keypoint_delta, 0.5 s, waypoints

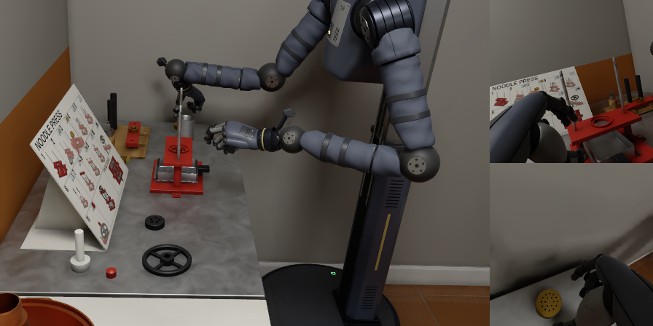R -150 668 1810, -19 97 18, 71 0 71, 47, tips 15 4 125, 15 89 125, 6 44 75, -10 40 66, -21 39 60. L -15 581 1344, -53 71 46, 82 56 8, 42, tips 15 -19 125, 23 -75 126, 6 -76 125, -10 -41 66, -21 -39 60. Base. Camera 738, 4 42 90, 100 -9 0

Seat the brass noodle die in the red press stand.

R495514504506501504502500496t500503500i500496500m500500500r500500500l500500500 L500500500504502500496497500t500500500i500500500m500500500r500500500l500500500 B500500500
